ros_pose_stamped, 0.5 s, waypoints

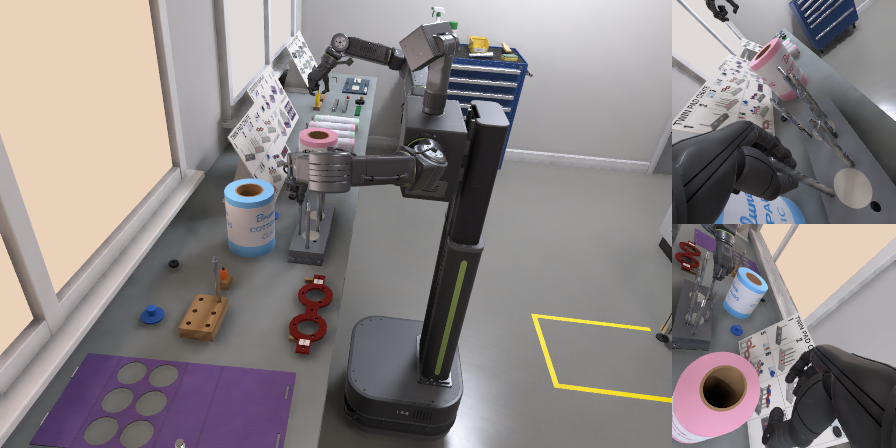R 444 -420 1135, 0 0 -100, 70 71 0, 20, tips 14 16 91, 14 61 91, 5 36 62, -9 33 56, -18 33 50. L 420 69 959, 0 0 -100, -27 96 0, 4, tips 12 -31 105, 20 -48 105, 5 -47 105, -8 -36 47, -18 -35 43. Base. Camera 191 1368 1735, 7 -83 -55, -99 -12 5
right_pose: {position: {x: 0.4439, y: -0.4200, z: 1.1354}, orientation: {x: 0.380, y: 0.925, z: -0.001, w: 0.002}}
right_gripper: {position: 0.0199}
right_thumb: {thumb_x: 0.0138, thumb_y: 0.0164, thumb_z: 0.0905}
right_index: {index_x: 0.0139, index_y: 0.0614, index_z: 0.0913}
right_middle: {middle_x: 0.0054, middle_y: 0.0365, middle_z: 0.0623}
right_ring: {ring_x: -0.0086, ring_y: 0.0334, ring_z: 0.0556}
right_little: {little_x: -0.0182, little_y: 0.0329, little_z: 0.0498}
left_pose: {position: {x: 0.4200, y: 0.0685, z: 0.9595}, orientation: {x: -0.135, y: 0.991, z: -0.001, w: 0.001}}
left_gripper: {position: 0.0042}
left_thumb: {thumb_x: 0.0119, thumb_y: -0.0308, thumb_z: 0.1046}
left_index: {index_x: 0.0200, index_y: -0.0478, index_z: 0.1049}
left_middle: {middle_x: 0.0050, middle_y: -0.0474, middle_z: 0.1054}
left_ring: {ring_x: -0.0081, ring_y: -0.0357, ring_z: 0.0474}
left_little: {little_x: -0.0183, little_y: -0.0351, little_z: 0.0428}
base: {forward: 0.0000, left: 0.0000, turn_left: 0.000}

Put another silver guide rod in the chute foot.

right_pose: {position: {x: 0.4433, y: -0.4192, z: 1.1357}, orientation: {x: 0.379, y: 0.925, z: -0.001, w: 0.003}}
right_gripper: {position: 0.0204}
right_thumb: {thumb_x: 0.0134, thumb_y: 0.0157, thumb_z: 0.0904}
right_index: {index_x: 0.0135, index_y: 0.0615, index_z: 0.0910}
right_middle: {middle_x: 0.0054, middle_y: 0.0364, middle_z: 0.0608}
right_ring: {ring_x: -0.0087, ring_y: 0.0340, ring_z: 0.0548}
right_little: {little_x: -0.0178, little_y: 0.0320, little_z: 0.0490}
left_pose: {position: {x: 0.4181, y: 0.0683, z: 0.9475}, orientation: {x: -0.137, y: 0.991, z: -0.001, w: 0.001}}
left_gripper: {position: 0.0000}
left_thumb: {thumb_x: 0.0125, thumb_y: -0.0410, thumb_z: 0.1010}
left_index: {index_x: 0.0187, index_y: -0.0431, index_z: 0.1031}
left_middle: {middle_x: 0.0046, middle_y: -0.0429, middle_z: 0.1032}
left_ring: {ring_x: -0.0082, ring_y: -0.0351, ring_z: 0.0478}
left_little: {little_x: -0.0181, little_y: -0.0351, little_z: 0.0433}
